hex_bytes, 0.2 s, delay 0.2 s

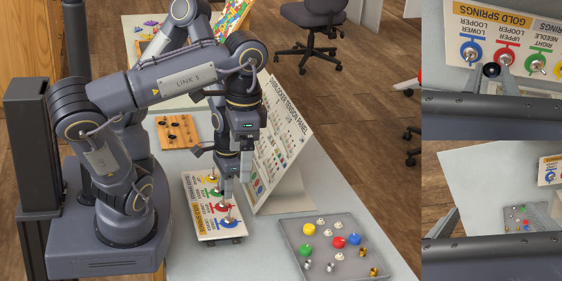R 66 570 944, 0 100 0, -12 0 99, 110. L 55 873 1282, 0 100 1, -28 -1 96, 29. Base. Camera 1839, 1 49 87, 100 -1 0

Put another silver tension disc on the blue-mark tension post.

8037FF7FF8008008000008077958207EC80B81DCEF800800800
